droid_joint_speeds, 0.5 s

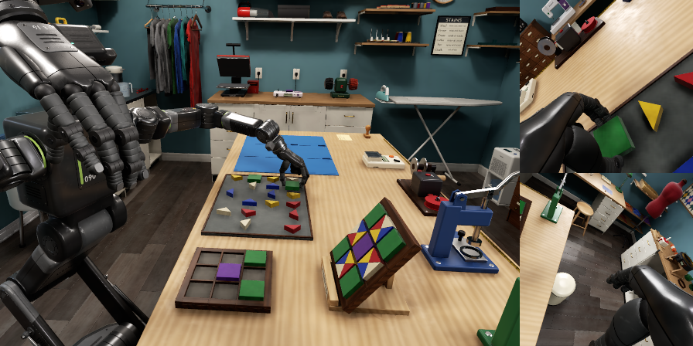R joints 126 45 -76 55 -99 97 -171, 556 -396 418, 0 0 -100, 100 0 0, 96, tips 15 -12 123, 21 106 124, 4 106 125, -13 107 122, -28 104 102. L joints 63 83 -63 98 64 -56 39, 482 513 34, 0 0 -100, -95 -31 0, 49, tips 15 -14 124, 24 -77 126, 6 -77 125, -10 -40 62, -21 -40 56. Torso joints 269. Camera 854 -631 540, -38 85 -36, 91 41 2

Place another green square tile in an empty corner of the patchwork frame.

[0.01, 0.00, 0.00, -0.01, 0.00, 0.00, 0.00, 0.00, 0.000, 0.000, 0.000, 0.000, 0.000, 0.000, 0.000, 0.000, 0.000, 0.000, 0.000, 0.000, 0.000, 0.000, 0.000, 0.27, -0.11, -0.06, 0.40, 0.01, -0.21, -0.04, 0.65, 0.000, 0.000, 0.000, 0.000, 0.000, 0.000, 0.000, 0.000, 0.000, 0.000, -0.002, -0.005, -0.001, -0.001, -0.006, -0.002]
